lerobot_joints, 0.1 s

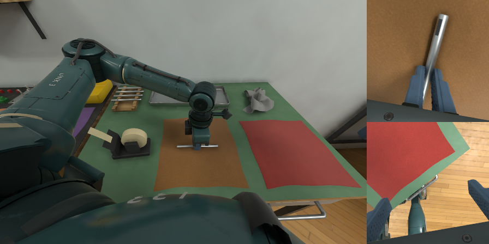R joints 129 58 -112 102 -68 97 -139, 430 -302 1021, 0 0 -100, 0 -100 0, 110. L joints 97 36 -104 118 90 -78 18, 376 107 836, 1 0 -100, -90 -44 -1, 11. Torso joints 303. Base. Head 25 45. Camera 103 34 1233, 64 30 -71, 42 -91 0
{"right_j1.pos": 128.9, "right_j2.pos": 58.2, "right_j3.pos": -112.3, "right_j4.pos": 102.0, "right_j5.pos": -68.5, "right_j6.pos": 97.2, "right_j7.pos": -138.9, "right_grip.pos": 100, "left_j1.pos": 97.0, "left_j2.pos": 35.6, "left_j3.pos": -104.4, "left_j4.pos": 118.0, "left_j5.pos": 89.8, "left_j6.pos": -78.4, "left_j7.pos": 18.1, "left_grip.pos": 10, "t1.pos": 302.9, "forward.pos": 0.0, "left.pos": 0.0, "turn_left.pos": 0.0, "pan.pos": 25.0, "tilt.pos": 45.1}

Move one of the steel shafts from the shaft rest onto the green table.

{"right_j1.pos": 128.9, "right_j2.pos": 58.2, "right_j3.pos": -112.3, "right_j4.pos": 102.0, "right_j5.pos": -68.5, "right_j6.pos": 97.2, "right_j7.pos": -138.9, "right_grip.pos": 100, "left_j1.pos": 97.0, "left_j2.pos": 35.6, "left_j3.pos": -104.4, "left_j4.pos": 118.0, "left_j5.pos": 89.8, "left_j6.pos": -78.4, "left_j7.pos": 18.1, "left_grip.pos": 19, "t1.pos": 302.9, "forward.pos": 0.0, "left.pos": -0.1, "turn_left.pos": 0.0, "pan.pos": 24.8, "tilt.pos": 45.1}
